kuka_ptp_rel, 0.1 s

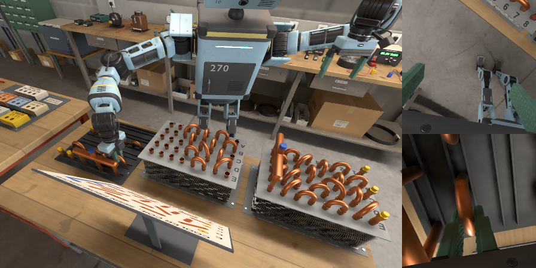R joints 78 66 -78 77 -98 72 -58, 475 -522 50, 0 0 -100, -93 37 0, 14. L joints 142 60 -95 104 114 -110 48, 410 331 440, 0 0 -100, 0 -100 0, 110. Torso joints 474. Base. Camera 1027 -200 705, -74 6 -67, 4 100 5

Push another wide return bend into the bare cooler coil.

R: PTP_REL {A1 1.49, A2 0.78, A3 0.75, A4 1.61, A5 0.13, A6 2.35, A7 0.69}
R: GRIP(0.5)
L: PTP_REL {A1 -0.02, A2 -0.02, A3 -0.02, A4 -0.05, A5 -0.02, A6 0.01, A7 -0.03}
